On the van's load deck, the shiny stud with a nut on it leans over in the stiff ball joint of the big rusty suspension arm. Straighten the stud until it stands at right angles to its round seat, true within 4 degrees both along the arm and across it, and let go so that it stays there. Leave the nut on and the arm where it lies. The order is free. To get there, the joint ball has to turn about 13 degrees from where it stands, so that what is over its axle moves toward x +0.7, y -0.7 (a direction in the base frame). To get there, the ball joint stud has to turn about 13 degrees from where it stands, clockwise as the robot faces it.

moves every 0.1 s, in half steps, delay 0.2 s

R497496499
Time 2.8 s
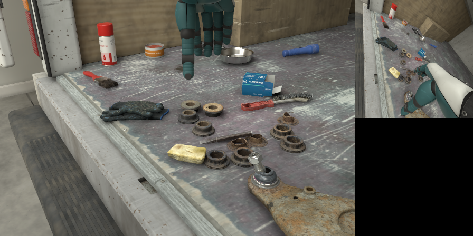C527 R505543386500600500523500597096t515488623i521606624m504606625r487607622l472604602e486451296

hold
Ri501500500r500489501l500498501
Ri502500500m501500500r500458494l502476507
Ri502500500m502500500r502437467l506446496
Rm502500500r503451448l507440468
Rl505463455
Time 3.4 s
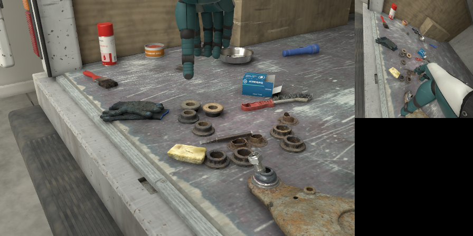C527 R505543386500600500523500597096t515488623i523605624m505606625r487576620l473588608e486451296

Rl501490465
Rl500500486
R498496501t500501500i500499500m500499500r500500495l500501494
R503496501500510500500t500512501i500485501m500488500
R512494503499526503500
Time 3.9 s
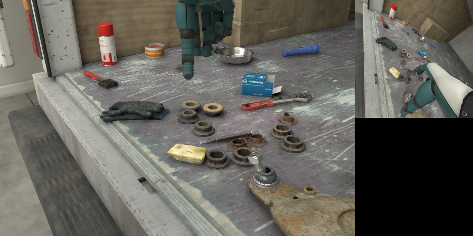C527 R505543386500600500523500597096t515488623i523605624m506606625r490540570l478538562e486451296

R521494504498540505500t500514501i501487500m500488500
R524494505498546505500t500505500i501496500m500495500
R524496505498546505500t500506500i500497500m500495500
R524494505497544503500t500502500i500499500m500499500
R524494505498544505500t500509500i500496500m500497500r500500499l500500499
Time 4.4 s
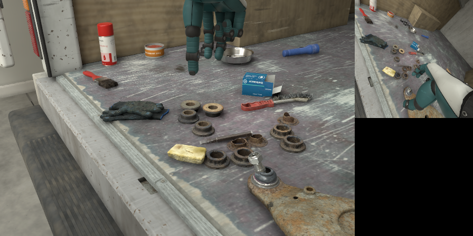C527 R509543386497600500546502589072t515503624i524588625m506592625r490540566l479539560e483459294

R524494505497544503500t500501500i500499500m500499500r500501500l501500500
R522496506497544503500t500507500i500496500m500495500r500500499l500500499
R522496506497546503500t500497500i500501500m500498500r500500501l500500501
R524496505498546505500i500502500
R524496505498544505500
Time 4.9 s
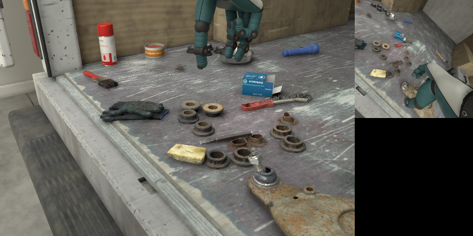C527 R515543387492600500575506566061t515510625i524585625m506587625r490540566l479539559e478472295

R524496505498544505500
R524496505498544505500r500500499
R524494505497546503500
R524494505497544503500
R524494505497546503500
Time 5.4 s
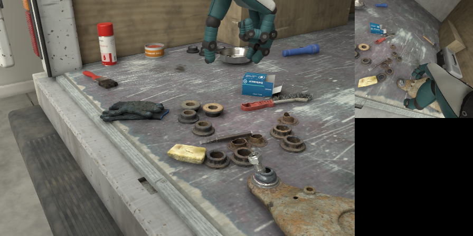C527 R521542388488599502593511535066t515506624i524587625m506587625r490540566l479539560e473483302

R524496505498544505500
R522496506498544505500
R523496503497544503500
R523494503497546503500
R523494503497546503500
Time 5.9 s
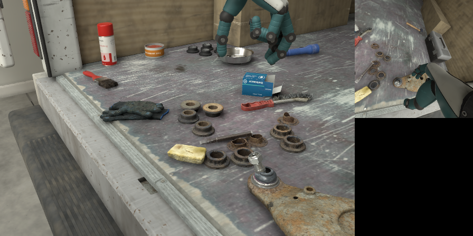C527 R527542390485599506599515499066t515506624i524587625m506587625r490540566l479539560e469491314

R524494505498546505500
R523496503498544505500
R523494503498544505500
R523494503497544503500
R519494504497540503500
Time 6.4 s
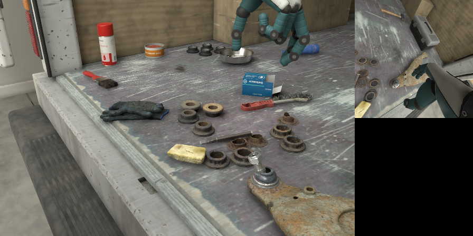C527 R533541391483598510591519463066t515506624i524587625m506587625r490540566l479539560e467493329

R514496502499530503500
R507496501499520503500
R504496498
R499496498500504500500
hold
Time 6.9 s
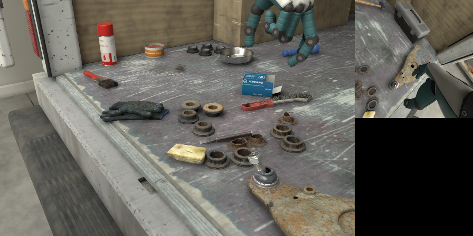C527 R537541392483598513578521441066t515506624i524587625m506587625r490540566l479539560e466490342

hold
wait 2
R497492497
hold
R497492497
hold
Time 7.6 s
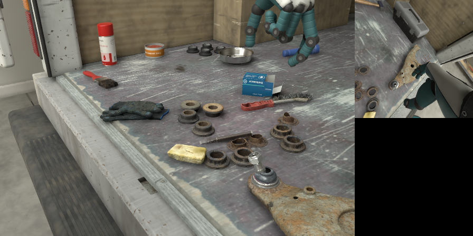C527 R537541391484598513577521440066t515506624i524587625m506587625r490540566l479539560e466489343

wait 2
R497498499
R497504499e500506504
R496516500e500520504
R496532500e502536504
R497546499e502546504
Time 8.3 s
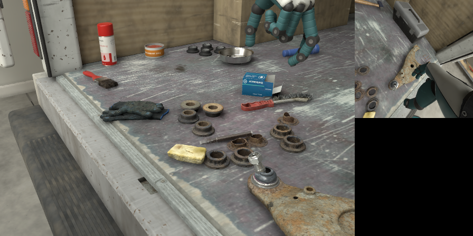C527 R537541391484598513577521440066t515506624i524587625m506587625r490540566l479539560e467489343

R497556499e500550504
R497550499e500548504
R497544499e502546504
R497540497e503546501
R497540497e503546501
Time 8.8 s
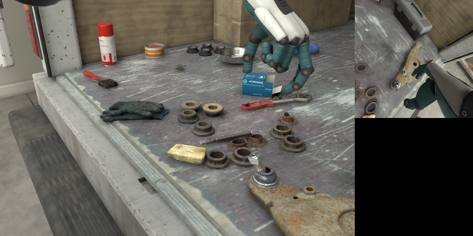C527 R537554391483598513577521440066t515506624i524587625m506587625r490540566l479539560e466500343

R497538497e504544500
R499536498e505544502
R498540496498500501500e505546502
R499542498e504548500
R497544499e504552500
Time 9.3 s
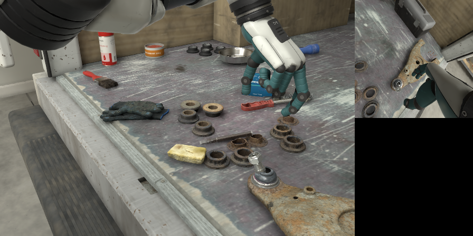C527 R537564391483598513577521440066t515506624i524587625m506587625r490540566l479539560e467510342

R497544499e505552498
R497544499e505552496
R497544499e507552495
R497542499e507552495
R497538499e509550491
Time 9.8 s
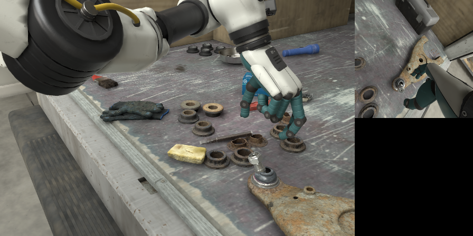C527 R537576391483598512577521440066t515506624i524587625m506587625r490540566l479539560e468523342

R497526499e511542491
R498512501502500499500e508526494
hold
hold
hold
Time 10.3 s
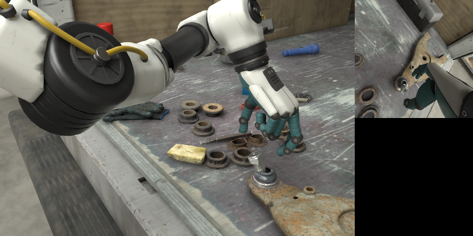C527 R537583391483598512577521440066t515506624i524587625m506587625r490540566l479539560e470534340

hold
hold
R497522497500516500500t500501500i500499500
R495546493500528500500t500505500i500497500m500497500r500500499l500500499
R493570494500526500500t500501500i500499500m501500500r499500500
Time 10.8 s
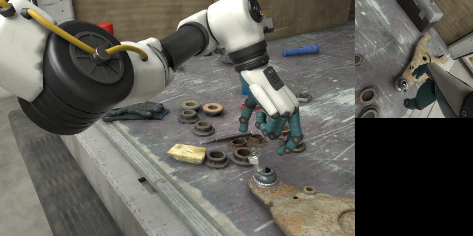C527 R537583391484598513577521440066t515506624i524587625m506587625r490540566l479539560e470533339

R497574497t500505500i500497500m500497500
R496562500t500501500i500499500m500499500r500500501
R496546500t500506500i500497500m500497500r500500499
R495532498t500499500i500499500m500499500r501500500l501500500
R494526496t500507500i500496500m500496500r500500499
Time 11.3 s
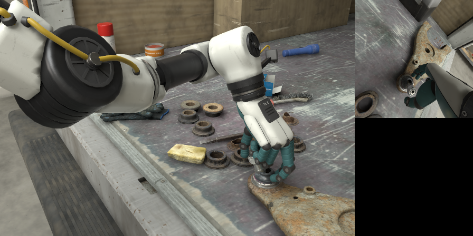C527 R537598391485598515568521430059t515511625i524584625m506585625r490540566l478539559e466536347

R494518496t500504500i500499500m500495500r500500501
R493518499t500503500i500498500m500498500
Rt500505499i500496500m500498499r500501499l500500499
Rt500509499i500494500m500497499r500500497l500500498
R491516500502500505500t500510499i500494501m500496500r500500497l500500497
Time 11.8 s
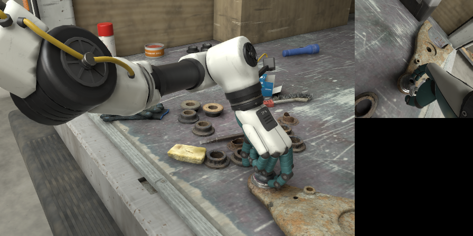C527 R537601391487598514569519430051t515514625i524581625m506579625r490540566l479539559e464536349

R491514500503500507500t500511499i500493500m500496500r500500497
Rt501512499i500492500m500496500l500501498
R493516499506498508500t501512498m500497499r500501498
R494514496509496511500t501513498i499492500m500497499l500501499
R494512496514496516500t501514498i499491500m500496499r500501498l500500499
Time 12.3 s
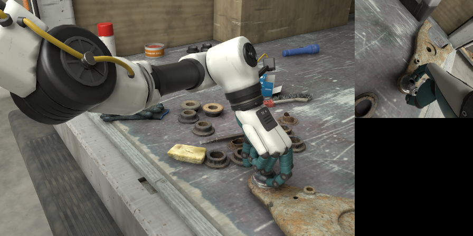C527 R537601391487598514569519430045t515517624i524580625m506575625r490540562l479540556e464536349

R495512493515494520500t500516498
R495510493516494521500t500517497i499490499m500495499l500500499
R495510493516492521500t500519497i499489499r500501499
R495510493516494521500t500521497m500494499l501501499
R493510494514494518500t500523496r500501499
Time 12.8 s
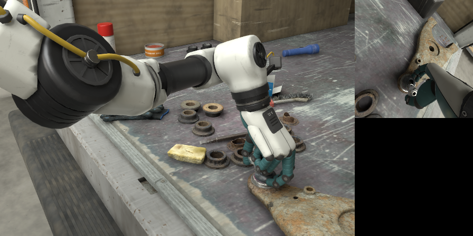C527 R537601390480596520569528434047t517515624i523579624m506575624r490541560l478540554e466535345

R494510496t500524496i500489500l500500499
R492510497t500525495m500494499r499500499l500500499
R492510497508500512500t500526495i500488500r499500499l500500499
Rt500527494m501494498r500500499
Rt500527494i499487499m501494498r500500499l500500499
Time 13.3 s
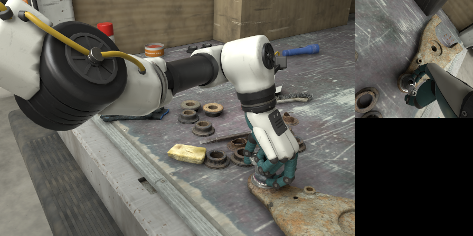C527 R537601390476594523570533437045t517516624i523579624m505573624r490542558l478541553e468534343

Rt500528493i499486498r500501499
Rt500529493i499485498m500494498r500501499l500501499
Rr500501499
Rr500500499
Rt500528493
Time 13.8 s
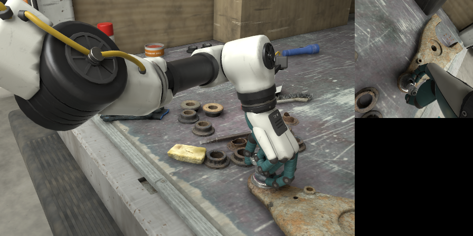C527 R537601390476594524570534437042t517518624i524579624m505572623r490543557l478542551e468534343

hold
Rm501495499
hold
hold
Rt499527493i498485499
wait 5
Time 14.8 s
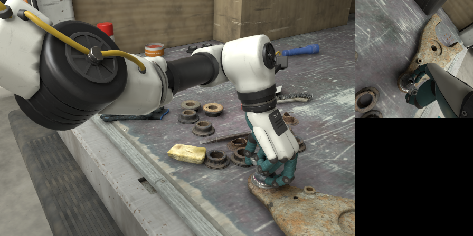C527 R537600390476594524569534437041t516519623i524579625m506571623r490543556l478542551e468534343

R494512496511498515500
R496510495515496520500t501531491i498482497m500493498
R498510495517494523500t501532490i498481497m500492498
R495508493517492523500t502531491
Rt502529492i499483498m501495500
R492510497t503525493i499484498m501498500
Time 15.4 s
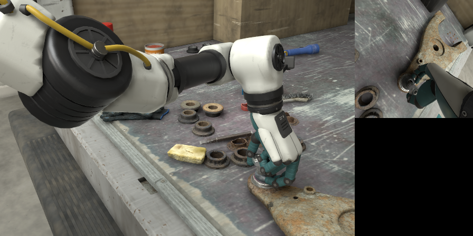C527 R538600389470591528569541440036t514522623i523578624m505568622r490543556l478542551e470533342

R493510499508498512500t502521495i499485499m501503502l500500499
Rt502518496i499487499m500505502
Rt502515497i499489499m500507502
Rt502513497i499490499m501508502
R489508500503498507500t501507499i499495500m500502501
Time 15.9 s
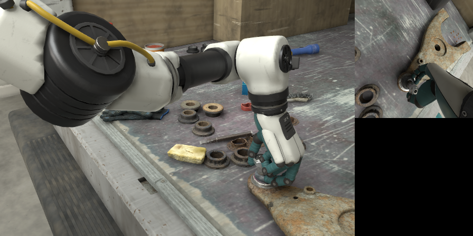C527 R538600389467590530568544442035t515522623i524578625m506566622r490543556l478542551e471532340

R486500502496498500500t500501500i500501501m500494499
R486494502490494491500t500499500i501503500m500496498
R489486500485484487500t500497500i500505500m500500499
R494482501488474488500t500498500i500503500m500501499
R500484500491466491500t500495500i500503500m500505500l500500501
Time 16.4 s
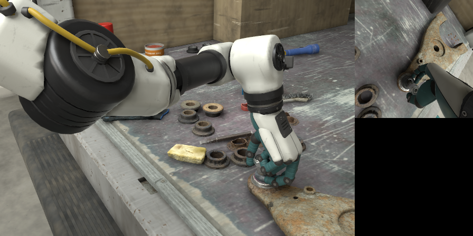C527 R537600389471592525572538442038t514521623i524580625m506568623r490543556l478542550e470533340

R503494501497462493500t500492501i500505501m500512502r500498504l500500503
R503498501498460495500t501492501i500502501m500512503r500499504l500499503
R503498501498460495500i500499501m500509502r500498507l501498504
R501498502498460495500i500498500l501499503
R502496504499460494500t500499500i500498500r500499505l501498504
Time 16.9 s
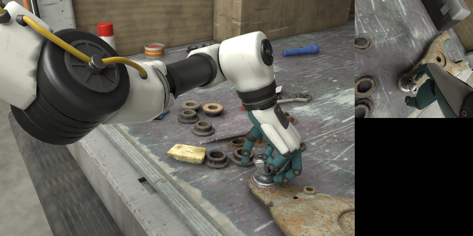C527 R538599389472595511588530462056t515512624i524585625m506581625r490541560l478541553e469535337

R500496504499460494500r500500502
R500498504499460494500r500500502l501499503
R499498503499460494500
R499498503501460493500
R499498503501460493500
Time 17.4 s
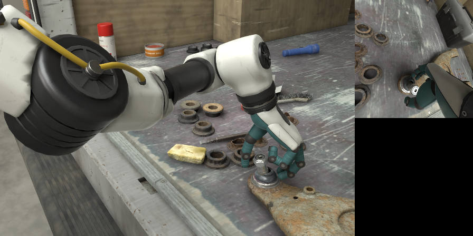C527 R538599390475597501597525493057t515511624i524583626m506583625r490540566l479539559e469536333

R497498503501460493500t500501500
R495498504502460495500
R495496504502460495500i500499500m500499500
R495498504502460495500
R496500502502462495500t500503500i500499500
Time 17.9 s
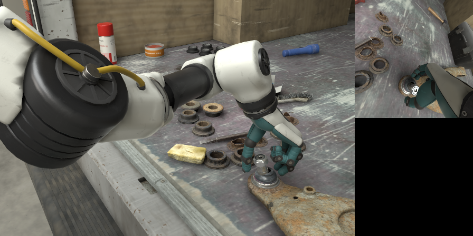C527 R538599391480598495595520525057t515511624i524583626m506583625r490540566l479539559e470535328

R496506500503464497500t500511499i500495499m500495499r500500498l500501499
R497512497502474499500t500504500i500498500m500498500r500500499l500500501
R497516497t501513498i500493499m500493499r500500498l500500499
R496518500500496500500t500502501i500495501m500496501r500500501l500500501
R496514500t500502501i500499500m500496501
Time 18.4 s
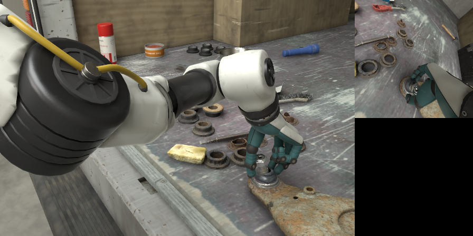C527 R538602391485598491585517550046t515518624i524579625m506579625r490540565l479539559e471534324

R495516498t500499500m500501501
Rt501511498i500497500m500499500r500500499l500500499
R494514496498500505500t501523495i500492499m500494499r500500497l500500497
R492514497496502506500t502530491i499488498m500490497l501500497
Rt501527492i499487498m500489497r500500497l501501497
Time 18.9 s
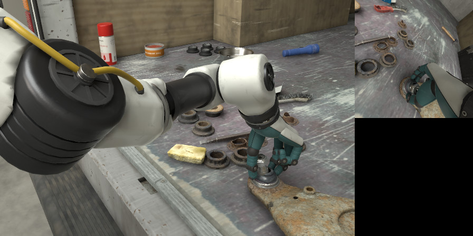C527 R539602391487599492585515551039t516521624i523576625m506574624r490540565l479539559e470535325

R495514498495502509500t501523494i499486498m500488497r500500497l501501498
R497512497492500512500t500520495i499485497m500487497r500500497l500500498
R497510499488500518500r500500497l500500498
R497510499487502521500l500500498
R497508499486502524500r500501497l500501498
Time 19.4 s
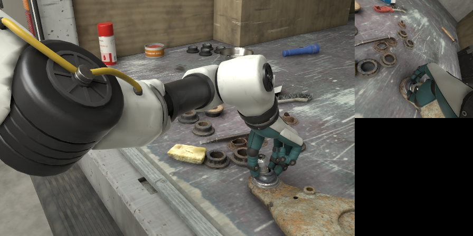C527 R539602391487599492585515551034t517527622i523576625m506575624r490540560l479540555e470535324

R497508499486502524500i499487498m500489497l500501498
R497508499485502526500
R495508498486502524500r499501499l500501499
hold
hold
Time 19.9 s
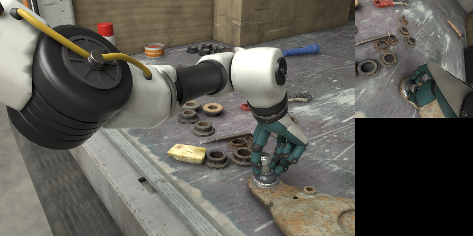C527 R540602392477596487583527549031t517527622i523574624m506572624r490541557l478541552e471533333

Rt499519495i499489499r500502499l500500499
hold
R490508493493502510500t499514496i500492499m500493498r500501499
R488504492497502503500t500505499i500497500m500498500r500499500l500500501
R488498492502502495500t500499500i500501500m500501500
R488490492506500489500t500496500i500503500m500503500r500499501
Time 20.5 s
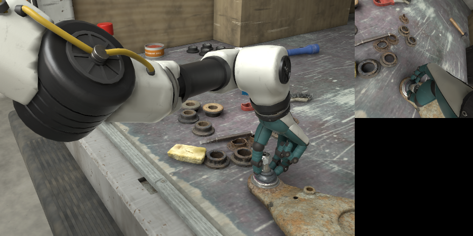C527 R540602392475596486583528549031t516527622i523574624m506572624r490543556l478542551e471533335

R490480493509500485500t500493501i500505500m500505500
R491462495509500485500t499482502i500515501m500515501r500499504l501498502
R491446495508500488500t499483502i500512501m500513501l501499502
R489430496505500491500t499487501i500506500l501498505
R491420495506500493500t500493500m501502500r500499505
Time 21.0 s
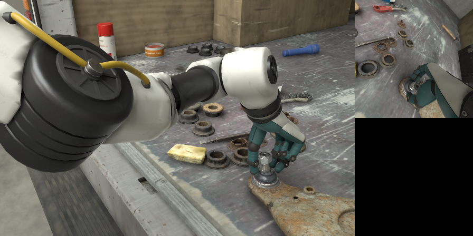C527 R539599391486599492585516550046t516520623i523582625m506580624r490541558l478541552e472533323

R491412495505500491500t500497500l500500503
R490414493505500491500t500498500r500500504l500500502
R489428496504500494500r500500502l500500502
R492444497503500497500
R493466499r500500501
